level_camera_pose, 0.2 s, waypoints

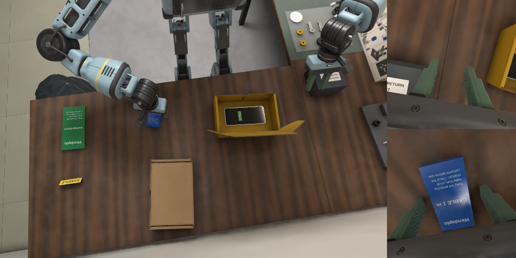R -146 987 334, 1 100 1, -99 0 13, 83. L 447 865 398, 4 90 -42, -99 -1 -13, 40. Base. Camera 1008, 1 96 26, 100 -1 0
R464747334501600501401500513083 L612716350504590458401499487040 B500500500

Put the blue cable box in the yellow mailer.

R464748334 L612716350505590457401499486040
